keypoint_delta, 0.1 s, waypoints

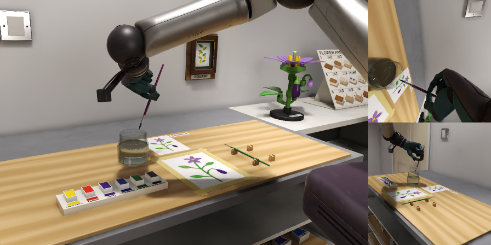R -75 187 841, 56 65 52, -66 -3 75, 0, tips 17 37 106, 19 53 109, 7 44 65, -10 42 58, -21 40 53. Base. Camera 359, 1 28 96, 100 -4 0

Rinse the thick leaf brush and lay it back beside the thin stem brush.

R494518494502501497496501503t501502498i500497497m500500501r500500500l501500500 B499500500
